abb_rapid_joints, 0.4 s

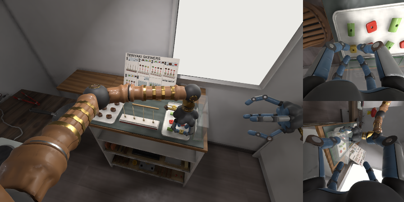R joints 87 51 -67 99 122 -95 -22, 561 -392 261, 12 94 -33, 73 14 67, 112, tips 0 -66 179, 66 0 179, 0 66 178, -66 0 178. L joints 12 73 -92 94 73 -89 -66, 607 -116 60, 0 0 -100, 85 53 0, 39, tips 0 29 179, 29 0 178, 0 -29 178, -29 0 179. Torso joints 351. Base. Head 7 45. Camera 118 6 758, 70 9 -71, 12 -99 0
T_ROB_R: MoveAbsJ [86.9,50.5,-67.3,99.5,122.0,-94.7,-22.1], vmax, fine, tool0;
T_ROB_R: g_MoveTo 111.8;
T_ROB_R: Set_thumb [0.0,-65.5,178.6];
T_ROB_R: Set_index [65.8,0.0,178.7];
T_ROB_R: Set_middle [0.0,65.8,178.4];
T_ROB_R: Set_ring [-65.8,0.0,178.4];
T_ROB_L: MoveAbsJ [12.2,73.4,-91.7,94.2,73.0,-89.4,-65.5], vmax, fine, tool0;
T_ROB_L: g_MoveTo 38.5;
T_ROB_L: Set_thumb [0.0,29.2,178.8];
T_ROB_L: Set_index [29.4,0.2,178.5];
T_ROB_L: Set_middle [-0.4,-28.9,178.4];
T_ROB_L: Set_ring [-29.2,0.4,178.6];
Set_torso [351.1];
Set_base [0.0,0.0,0.0];
Set_head [7.0,44.6];

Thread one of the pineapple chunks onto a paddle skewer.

T_ROB_R: g_MoveTo 112.2;
T_ROB_R: Set_thumb [0.0,-65.2,178.6];
T_ROB_R: Set_index [66.1,0.0,178.4];
T_ROB_R: Set_middle [0.0,66.1,178.4];
T_ROB_R: Set_ring [-66.1,0.0,178.4];
T_ROB_L: MoveAbsJ [12.0,71.8,-91.2,93.6,71.6,-89.9,-56.4], vmax, fine, tool0;
T_ROB_L: g_MoveTo 38.0;
T_ROB_L: Set_thumb [0.0,29.2,178.5];
T_ROB_L: Set_index [29.5,0.3,178.5];
T_ROB_L: Set_middle [-0.4,-29.0,178.4];
Set_base [0.0,0.1,0.0];
